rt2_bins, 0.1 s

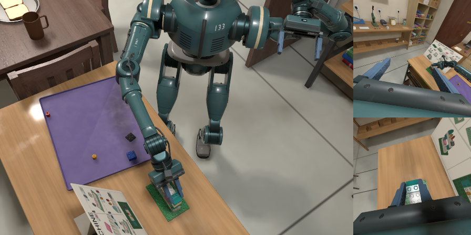R 726 -22 107, 50 43 -75, 65 -76 0, 30. L 326 312 466, 93 -5 -36, -4 -100 2, 110. Base. Camera 1192 -32 1264, -57 -2 -82, -12 99 6

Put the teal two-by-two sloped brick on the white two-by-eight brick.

0 128 128 126 127 130 128 255 128 128 128 128 128 128 0 128 128 128
